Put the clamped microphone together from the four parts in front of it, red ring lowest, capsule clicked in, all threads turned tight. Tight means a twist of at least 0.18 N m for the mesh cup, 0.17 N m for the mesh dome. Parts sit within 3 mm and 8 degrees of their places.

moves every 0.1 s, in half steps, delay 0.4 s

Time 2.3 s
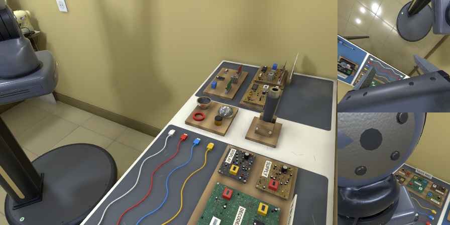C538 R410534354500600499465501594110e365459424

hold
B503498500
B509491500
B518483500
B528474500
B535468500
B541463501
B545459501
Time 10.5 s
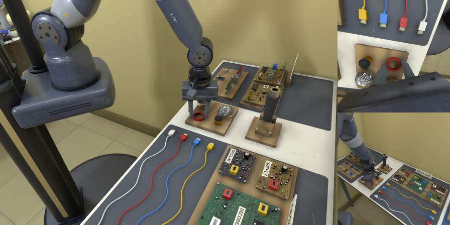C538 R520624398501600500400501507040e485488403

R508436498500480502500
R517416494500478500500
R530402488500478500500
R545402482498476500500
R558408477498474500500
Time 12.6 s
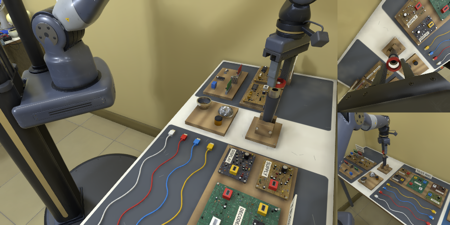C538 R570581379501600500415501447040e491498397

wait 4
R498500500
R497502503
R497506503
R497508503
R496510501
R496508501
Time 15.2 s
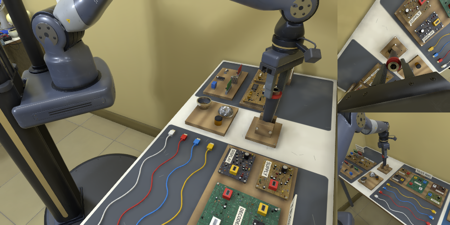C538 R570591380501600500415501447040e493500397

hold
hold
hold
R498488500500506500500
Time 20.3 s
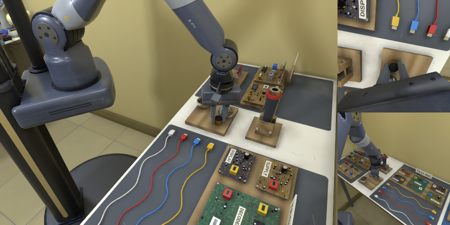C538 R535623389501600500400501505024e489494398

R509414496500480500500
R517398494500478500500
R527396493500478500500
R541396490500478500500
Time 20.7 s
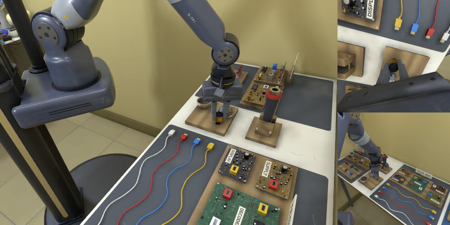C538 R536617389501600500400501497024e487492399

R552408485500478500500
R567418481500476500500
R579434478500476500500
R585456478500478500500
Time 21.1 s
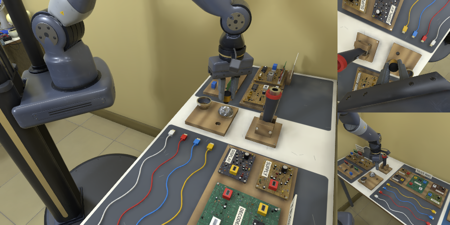C538 R541596387501600500402501481024e479482401

R577482478500478500500
R563500482500480498500
R546508486500482498500
R529510493500484498500
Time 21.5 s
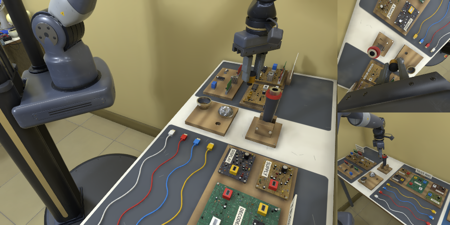C538 R556579383501600500407501464024e480483400

R516508496500488498500
hold
R500500500
R498498500500500500500
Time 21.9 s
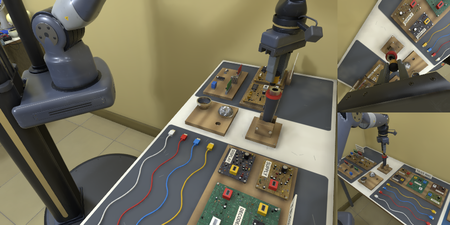C538 R569579380501600500413500450024e489494398

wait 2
R498502500
R498508499
R498510499
R498508500
R498508500
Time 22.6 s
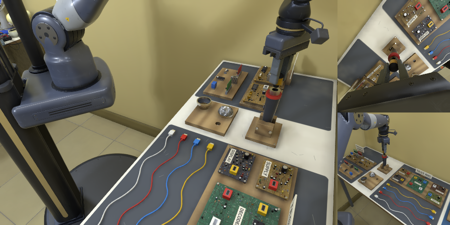C538 R570580380501600499415501447024e491497397

R498508500
R498508500
R498508500
R498510500
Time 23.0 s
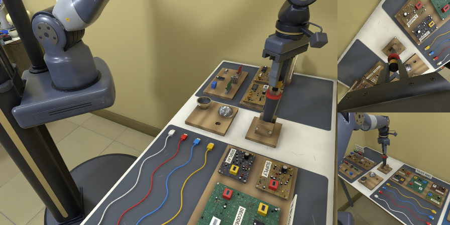C538 R570582379501600500415501447024e491497397

R498512499
R498514500
R498520500
R498526500
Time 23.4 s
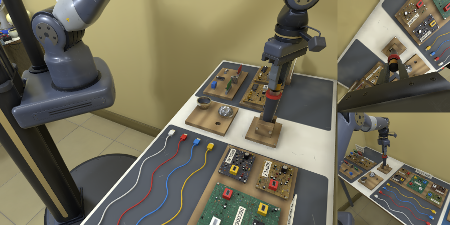C538 R570585380501600499415501447024e492498397

R498532500
hold
hold
R498522500
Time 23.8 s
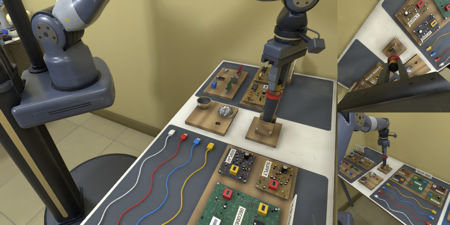C538 R570585380502600499415501447024e492499397

R498514500
R498504500
R498496500
R498494500
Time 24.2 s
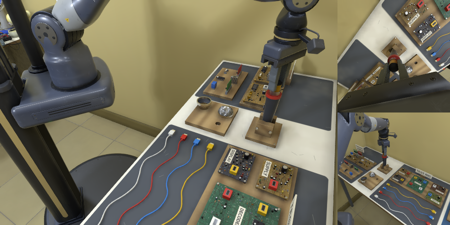C538 R570586379502600499415501447024e492499397

hold
hold
R498498500500500500500
hold
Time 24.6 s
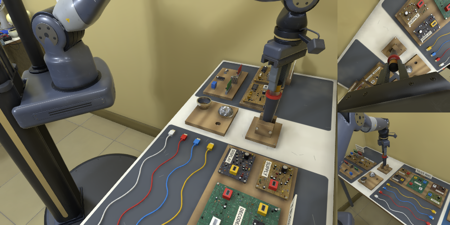C538 R570586379502600499415501447024e492498397

hold
hold
R498498500500500500540
R498498500500500500540
R498498500500500500539
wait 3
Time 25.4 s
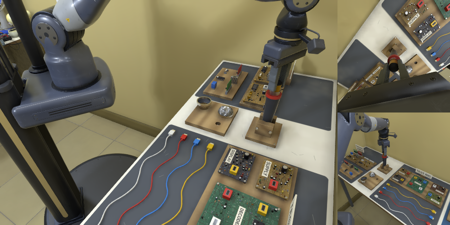C538 R570585380502600499415501447030e492498397

hold
hold
R496494501
R494482501
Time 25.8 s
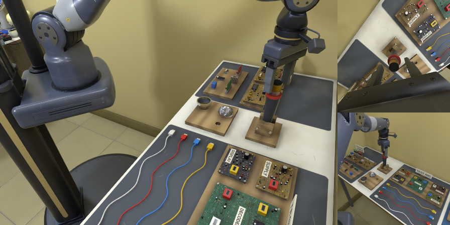C538 R570585380502600499415501447066e492498397

R487468507
R474458519
R453464535
R430486551500500502500
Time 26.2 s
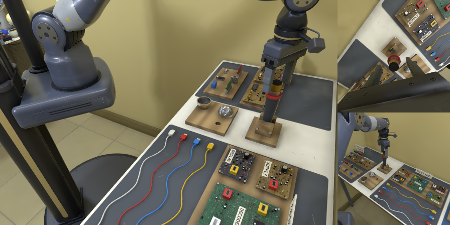C538 R570585380502600499415501447069e491498397

R416512560
R415532563
R420546559
R424556557
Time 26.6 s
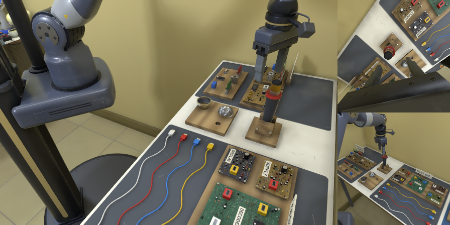C538 R563578385502600499415501447069e486490400

R429562553
R430570551
R439572544
R449574536
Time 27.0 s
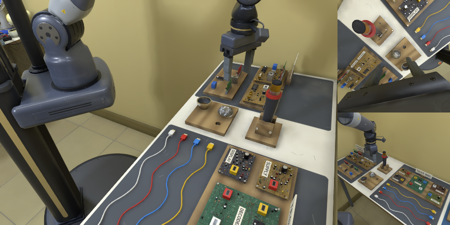C538 R546586398501600499415501447069e477480406

R460568529
R472558519
R481546513
R489532507
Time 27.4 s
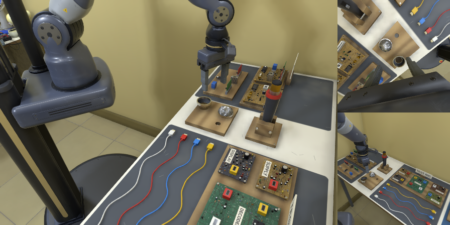C538 R532601408501600499415500447069e476479411

R495518503
R498508500
hold
hold
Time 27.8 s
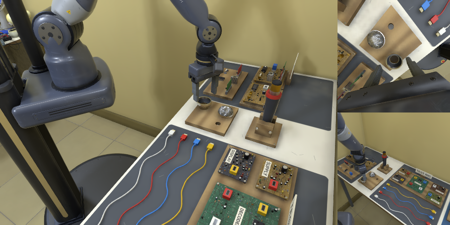C538 R527613412501600500415500447069e481483413

R498498499
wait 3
R500500500
R498504500
R498508500
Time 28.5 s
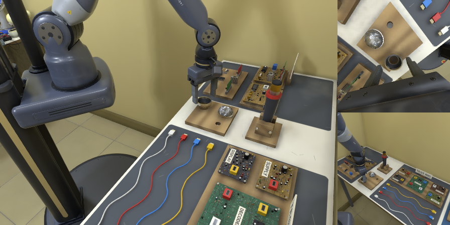C538 R526615413501600500415500447069e482484413

R498510499
R500508498
R498508499
R498508500
R498510500
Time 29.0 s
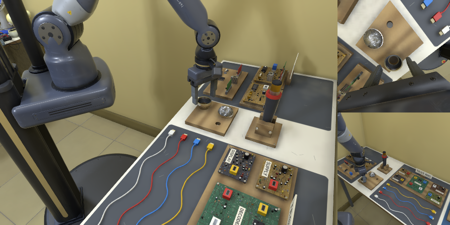C538 R526617413501600500415500447069e483485413

R500508500
R500508500
R498506499
R498504499
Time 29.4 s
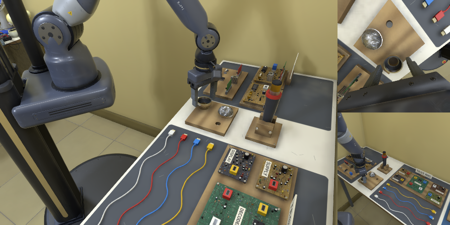C538 R526619413501600500415500447069e484486413

hold
hold
R500498500500500498477
hold
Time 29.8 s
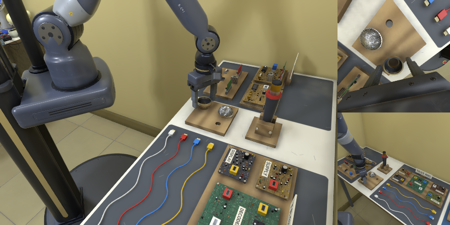C538 R526620413501600500415500447069e485488413

R498498500500500500500
hold
hold
hold
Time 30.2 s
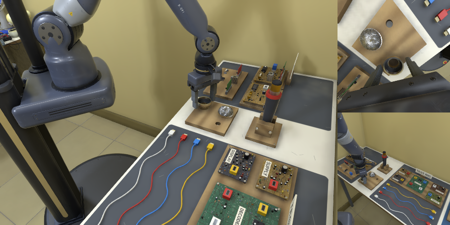C538 R526620413501600499415501447063e485488413

R498498500500500500493
R500490498500500500504
R500476498
R501454498
R503434497
R510416491
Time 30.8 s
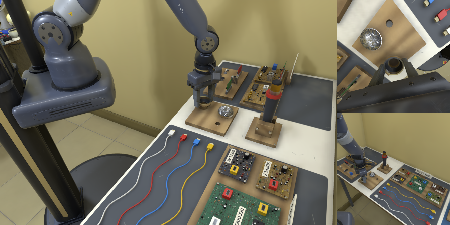C538 R526620413501600499415501447052e485488413

R519406485
R530404478
R538406470
R548412463
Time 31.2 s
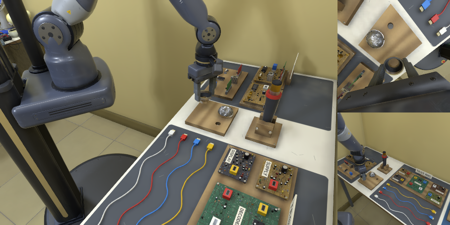C538 R527611412501600499415501447052e480482413

R555422457
R564434451
R571446447
R576458443
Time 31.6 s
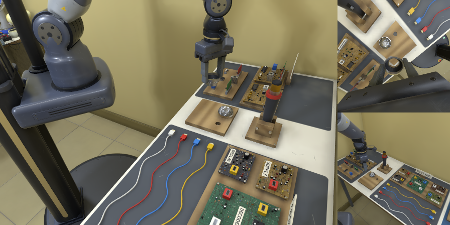C538 R531594409501600500415501447052e471475411

R577470439
R574484442
R567496448
R557504457
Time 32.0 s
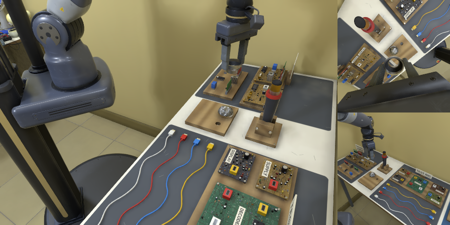C538 R546576398501600500415500447052e473476407

R543508466
R530508478
R519506485
R508502492
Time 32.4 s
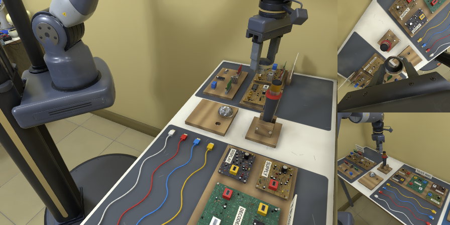C538 R562572385501600500415500447052e483487401

R501500498
R498498500
hold
hold
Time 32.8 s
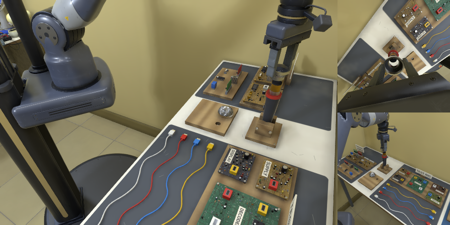C538 R570574380501600499415500447052e489495398

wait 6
R498500500
R498504500
R498508500
R498508500
R498508500
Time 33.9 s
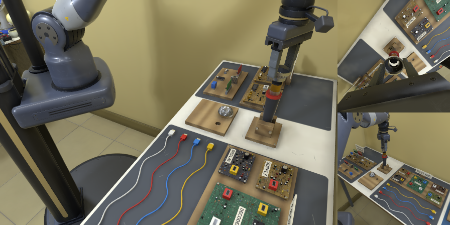C538 R570574380501600499415501447052e490495397

R498510499
R496510499
R496510501
R498508500
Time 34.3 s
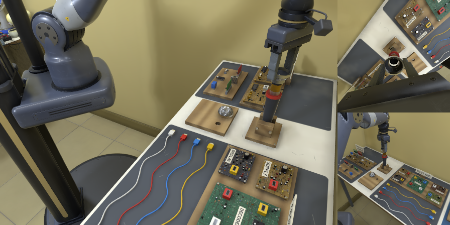C538 R570576380501600499415501447052e490496397

R498510500
R498510500
R498508500
R498508500
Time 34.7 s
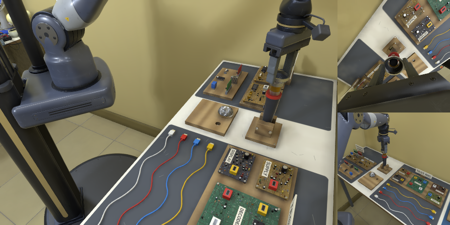C538 R570579380501600499415501447052e490496397

R498508499
R498508499
R498508500
R498510500
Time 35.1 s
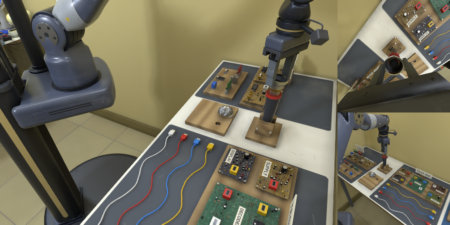C538 R570581380501600499415501447052e491497397

R498510500
R498508500
hold
hold
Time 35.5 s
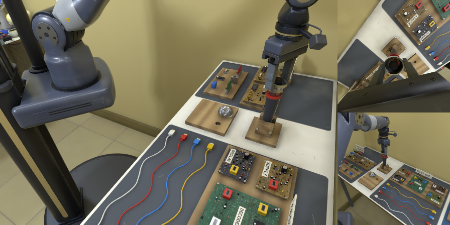C538 R570583380501600499415500447052e491498397

hold
R498498500500532500500
R498498500502566500500
R498500500502590500500
R498500500500604498500
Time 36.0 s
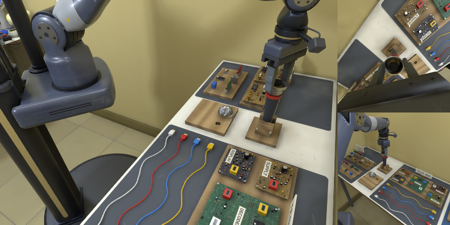C538 R570585380501600499415500447052e492498397

R498500500500610498500
R498500500501612498500
R498500500501614498500
R498498500502614500500
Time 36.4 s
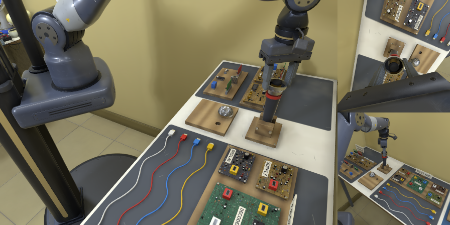C538 R570585380501600500400501496052e492499397

R498498500500612500500
R498498500500612500500
R498498500500612500500
R498498500500610500500
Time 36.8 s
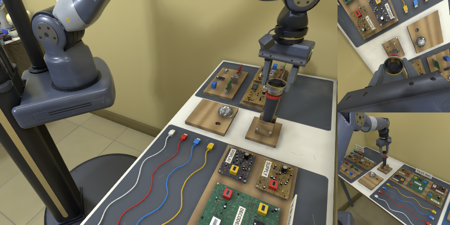C538 R570585380501600500423501564052e492498397

R498498500500614500500
R498498500500612498500
R498498500500614498500
R498498500502612500500
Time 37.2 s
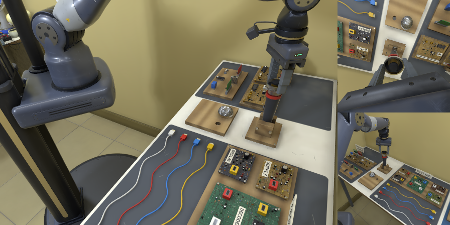C538 R570585380501600500495501600052e492499397

R498498500502614500500
R498498500501610498500
R498498500500610498500
R498498500500614498500
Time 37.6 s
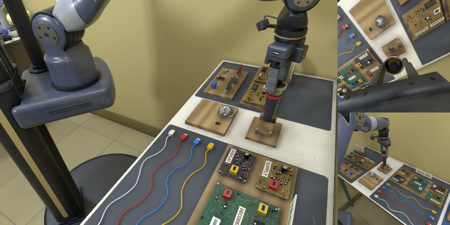C538 R570585380501600499578500562052e492498397

R498498500501612498500
R498498500501612498500
R498498500500598498500
R498498500500582500500
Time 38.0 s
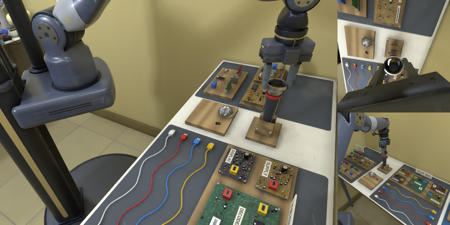C538 R570585380501600499599499485052e492499397

R498498500500546500500
R498498500500516498500
hold
R498498500500500500500
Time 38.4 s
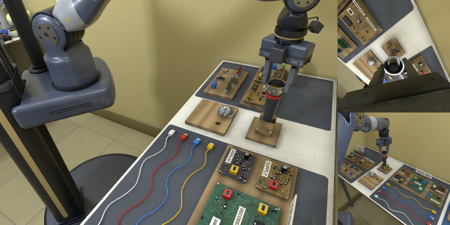C538 R570585380501600500560499420052e492498397

hold
hold
R498498500500500500510
R498498500500500500508
hold
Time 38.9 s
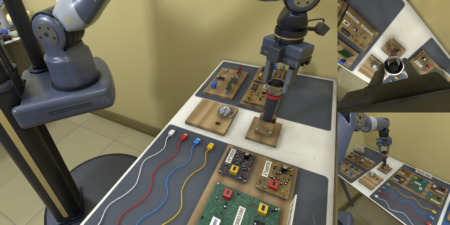C538 R570585380501600500549499413052e492498397

hold
R498500500500496500500
R498498500500468500500
R498498500500436500500
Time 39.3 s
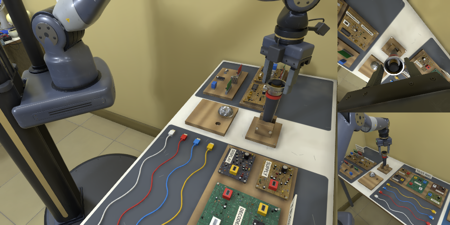C538 R570585380501600500549499413060e492499397

R498498499500412500500
R498498499500398500500
R498498500500390498500
R498498500500386498500
R498498500498388500500
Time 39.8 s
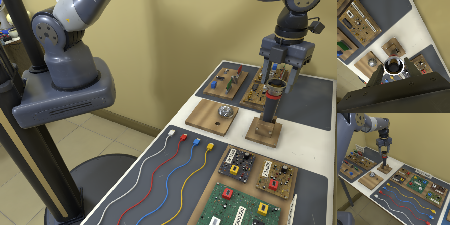C538 R570585380501600500569499427060e492499397

R498498500498388500500
R498498500500390500500
R498498499500390500500
R498498499500390500500
